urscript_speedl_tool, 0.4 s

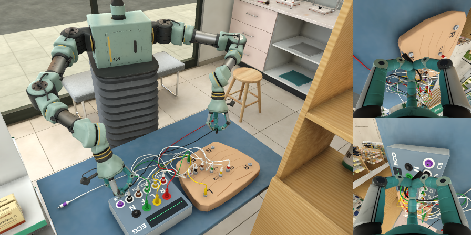R -157 791 588, 37 89 -26, -7 31 95, 1, tips 0 -9 132, 6 3 129, -8 6 132. L 217 803 958, 5 92 -38, 88 -22 -43, 1, tips 0 10 132, 6 -3 129, -8 -6 132. Base. Camera 929, 2 61 79, 100 -4 0

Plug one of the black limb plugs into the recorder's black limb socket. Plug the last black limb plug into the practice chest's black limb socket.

speedl(in_tool([-0.077, -0.069, 0.084, 0.11, -0.18, 0.34]), a=5) # right
rq_move(255) # right
set_thumb([0.000, 0.000, 0.000]) # right
set_index([0.000, 0.000, 0.000]) # right
set_middle([0.000, 0.000, 0.000]) # right
speedl(in_tool([-0.075, 0.008, 0.061, -0.07, -0.12, -0.11]), a=5) # left
rq_move(255) # left
set_thumb([0.000, 0.000, 0.000]) # left
set_index([0.000, 0.000, 0.000]) # left
set_middle([0.000, 0.000, 0.000]) # left
set_base([0.000, 0.000, 0.000])
